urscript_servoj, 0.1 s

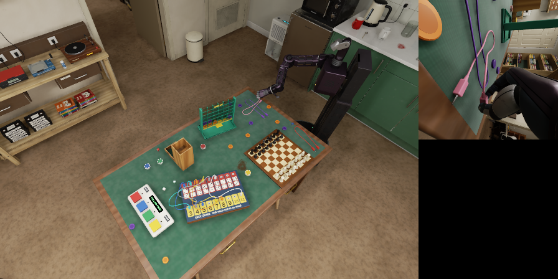R joints 82 -2 -107 89 25 -72 41, 538 140 40, 57 -39 -72, 57 82 0, 2, tips 13 29 104, 14 50 104, 5 38 53, -8 35 48, -18 34 43. Torso joints 547. Base. Camera 408 1688 1472, 20 -55 -81, -94 -35 0
servoj([1.4369, -0.0310, -1.8748, 1.5494, 0.4284, -1.2603, 0.7144])
rq_move(249)
set_thumb([0.013, 0.029, 0.104])
set_index([0.014, 0.050, 0.104])
set_middle([0.005, 0.038, 0.053])
set_ring([-0.008, 0.035, 0.048])
set_little([-0.018, 0.034, 0.043])
set_torso([0.547])
set_base([0.000, 0.000, 0.0000])

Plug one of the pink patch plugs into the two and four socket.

servoj([1.5039, 0.0086, -1.7941, 1.6158, 0.5150, -1.2799, 0.7366])
rq_move(255)
set_thumb([0.013, 0.034, 0.103])
set_index([0.014, 0.047, 0.103])
set_middle([0.005, 0.038, 0.054])
set_ring([-0.009, 0.035, 0.048])
set_little([-0.018, 0.035, 0.043])
set_torso([0.546])
